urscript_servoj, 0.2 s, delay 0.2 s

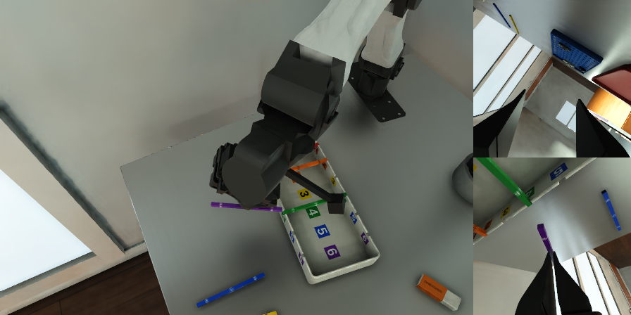R joints 36 30 77 56 115 56, 448 -69 78, 46 -19 -87, 41 91 1, 5. L joints -46 -54 150 34 39 -7, 271 333 139, 89 -19 -40, 2 92 -40, 75. Camera 528 177 584, -15 -55 -82, -95 31 -4
servoj([0.6247, 0.5232, 1.3476, 0.9815, 2.0085, 0.9800]) # right
rq_move(239) # right
servoj([-0.8068, -0.9435, 2.6260, 0.5903, 0.6777, -0.1272]) # left
rq_move(0) # left

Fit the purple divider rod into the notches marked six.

servoj([0.8327, 0.4207, 1.5210, 0.8885, 1.9924, 0.9148]) # right
rq_move(255) # right
